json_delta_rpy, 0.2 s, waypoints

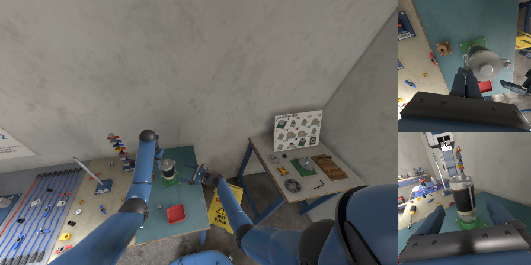R 568 -3 166, 50 86 -9, 87 -50 0, 94. L 615 138 224, 0 0 -100, -39 -92 0, 9. Base. Camera 110 -16 939, 70 -13 -70, -18 -98 0

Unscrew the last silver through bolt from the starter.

{"right": {"position": {"x": 12.8, "y": 29.2, "z": -5.4}}, "left": {"position": {"x": -0.7, "y": 0.2, "z": 3.6}, "rotation": {"roll": 0.0, "pitch": 0.0, "yaw": -0.1}, "grip": 0.22}}
